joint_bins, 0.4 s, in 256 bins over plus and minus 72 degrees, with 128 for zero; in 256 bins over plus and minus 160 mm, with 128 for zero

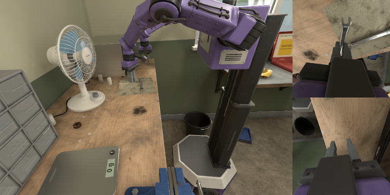R joints 109 58 59 107 -59 -87 -29, 487 -269 251, 0 0 -100, 98 18 0, 31. L joints 115 15 49 87 -41 -71 50, 529 72 250, 0 0 -100, -42 -91 0, 10. Torso joints 815. Base. Camera 340 810 592, 13 -84 -53, -99 -11 -5

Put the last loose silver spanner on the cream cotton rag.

128 128 128 128 128 128 128 84 123 124 136 126 124 123 109 1 128 128 128 128
